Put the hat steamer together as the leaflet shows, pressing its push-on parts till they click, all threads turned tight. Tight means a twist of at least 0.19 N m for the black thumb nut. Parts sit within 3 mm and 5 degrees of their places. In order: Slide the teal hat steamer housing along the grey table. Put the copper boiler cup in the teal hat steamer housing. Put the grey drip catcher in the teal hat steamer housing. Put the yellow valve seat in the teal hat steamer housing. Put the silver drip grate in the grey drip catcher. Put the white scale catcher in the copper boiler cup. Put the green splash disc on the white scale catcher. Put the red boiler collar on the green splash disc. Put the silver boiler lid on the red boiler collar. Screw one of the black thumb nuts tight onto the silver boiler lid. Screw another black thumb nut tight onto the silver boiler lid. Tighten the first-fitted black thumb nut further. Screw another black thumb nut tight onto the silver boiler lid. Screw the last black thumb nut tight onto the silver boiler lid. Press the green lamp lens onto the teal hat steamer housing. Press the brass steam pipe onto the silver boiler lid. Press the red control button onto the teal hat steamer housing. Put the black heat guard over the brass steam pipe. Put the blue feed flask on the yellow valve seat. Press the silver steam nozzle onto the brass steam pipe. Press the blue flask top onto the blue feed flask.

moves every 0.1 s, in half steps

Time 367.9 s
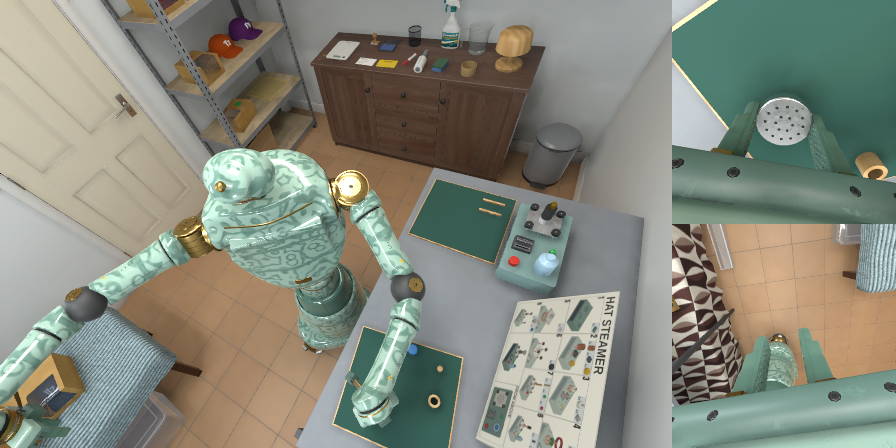C555 R279704255500600500409500541032e301665321 L481759264500600499587500550052e508706331

B465527499
L503494508498500499500 B463529500
B465527500
L499502497 B471522499
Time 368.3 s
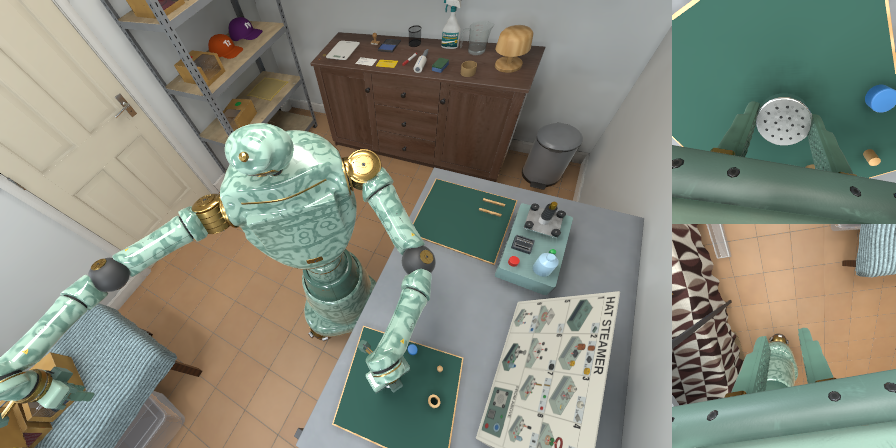C555 R288703274500600500409500541032e309665339 L490759283500600498587501550052e517706348

B481514499
hold
hold
hold
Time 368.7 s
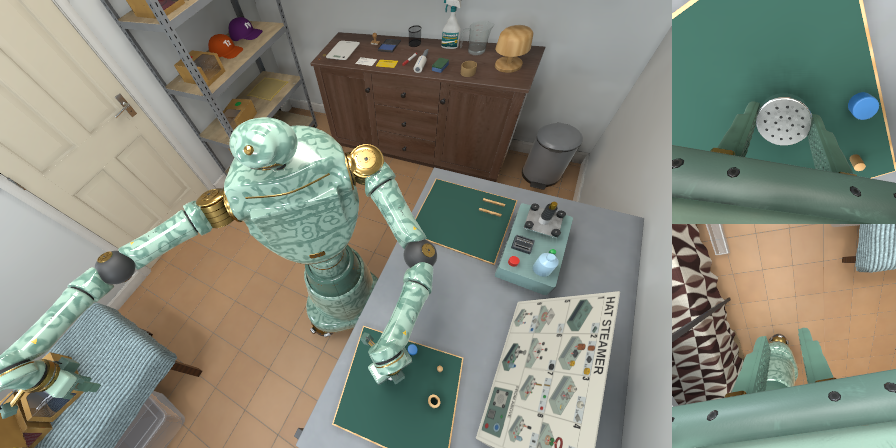C555 R289703277500600500409500541032e312665345 L491759286500600499587500549052e519706353

hold
hold
hold
hold
